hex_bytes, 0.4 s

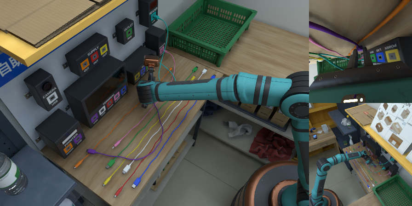R -2 885 847, 10 59 80, -99 0 13, 16. Camera 906, 0 78 63, 100 0 0

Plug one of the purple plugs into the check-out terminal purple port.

79B9523715988456ABFF2
